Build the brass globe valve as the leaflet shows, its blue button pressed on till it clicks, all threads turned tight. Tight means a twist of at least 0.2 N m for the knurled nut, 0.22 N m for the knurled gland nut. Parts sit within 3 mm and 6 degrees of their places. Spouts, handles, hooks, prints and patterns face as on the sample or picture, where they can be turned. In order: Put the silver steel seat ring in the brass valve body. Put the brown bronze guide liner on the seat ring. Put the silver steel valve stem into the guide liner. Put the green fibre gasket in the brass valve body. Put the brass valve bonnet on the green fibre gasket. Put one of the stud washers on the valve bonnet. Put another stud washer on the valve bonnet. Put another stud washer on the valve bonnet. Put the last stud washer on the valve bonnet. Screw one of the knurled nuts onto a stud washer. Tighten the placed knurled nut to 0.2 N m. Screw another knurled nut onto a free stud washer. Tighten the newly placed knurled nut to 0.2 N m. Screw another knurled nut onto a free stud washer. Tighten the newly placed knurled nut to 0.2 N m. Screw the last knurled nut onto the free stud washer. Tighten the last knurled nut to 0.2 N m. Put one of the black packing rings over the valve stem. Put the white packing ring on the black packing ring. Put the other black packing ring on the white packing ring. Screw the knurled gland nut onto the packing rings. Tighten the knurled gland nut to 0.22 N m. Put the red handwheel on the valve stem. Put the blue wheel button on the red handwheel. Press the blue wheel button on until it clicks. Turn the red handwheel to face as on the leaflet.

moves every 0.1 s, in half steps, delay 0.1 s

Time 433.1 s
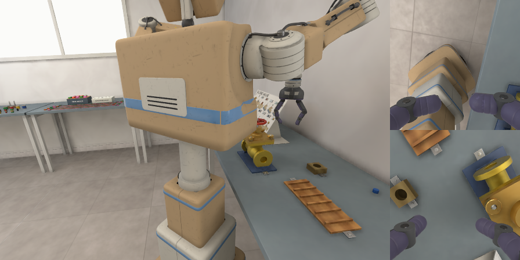C520 R601567457499600501411499546047t500464646i500528647e614473409 L497545522500600500595500532025t500521630i500480631e445459528

R575546440500506498500t500503499i500494499e534546447
R575546440t500510497i500480494e530548447
R575544440498504500500t500504499i500496499e526550449
R573544442498504498500t500511497i500489496
R575546440500506498500t500498502i500510503
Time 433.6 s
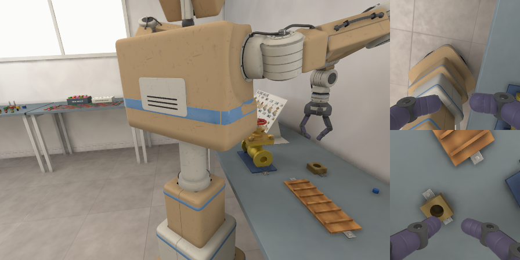C520 R621580442499600500413499549018t500479644i500513644e622484394 L497545521500600500595500532025t500521630i500480631e445459528

R573544442e510544461
R573544442500504498500e508540467
R573546442500504498500i500504501e505538474
R575544442500504498500e504540480
R575544442500506498500
